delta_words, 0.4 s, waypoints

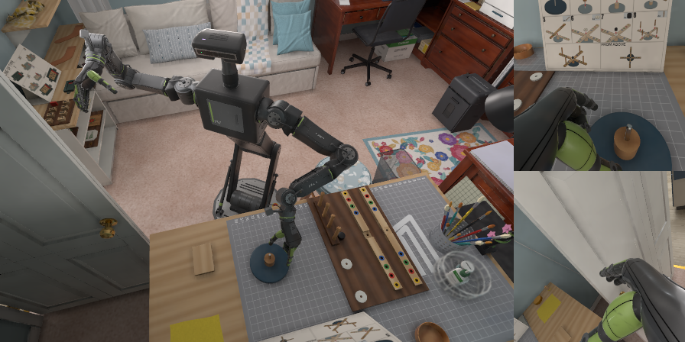R -573 584 769, 55 49 -68, -81 13 -57, 96, tips 15 -12 123, 21 106 124, 4 106 125, -13 107 122, -28 104 102. L 58 1019 372, -41 85 -33, -61 1 79, 60, tips 15 4 124, 15 -100 125, 6 -43 74, -10 -40 66, -22 -39 60. Base. Camera 1970, -2 80 60, 100 3 0

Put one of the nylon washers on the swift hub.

R right 0 tipaway 0 L right 80 up 14 near 3 tipaway 4 ccw 16 tipright 2 close 22t500487491i500517489m500500500r500500500l500500500 B500500500
